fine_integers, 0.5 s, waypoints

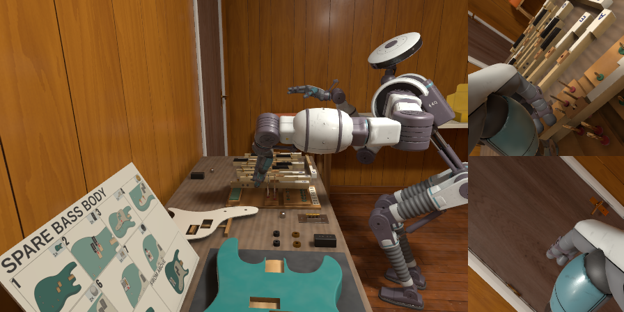R 687 -92 290, 49 87 -8, 86 -47 20, 119, tips 21 -14 152, 30 130 154, 6 130 155. L 502 800 59, 26 10 -96, -40 91 -2, 20, tips 21 -37 153, 34 -77 154, 9 -78 155. Base. Camera -36 1827 490, 51 -82 -28, -85 -52 -4
68746,-9175,28993,-15863,-11615,-16584,11900,2129,-1359,15191,2994,12957,15361,575,13024,15452,50180,80008,5884,-5931,27965,626,2018,2131,-3704,15347,3422,-7723,15432,904,-7802,15496,0,0,0

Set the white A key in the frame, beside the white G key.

68747,-9170,28973,-15868,-11615,-16580,11900,2125,-1353,15192,2996,12954,15362,572,13023,15453,50174,80021,7503,-5930,27966,625,2008,2131,-3796,15348,3434,-7726,15436,902,-7823,15495,-4,-7,0
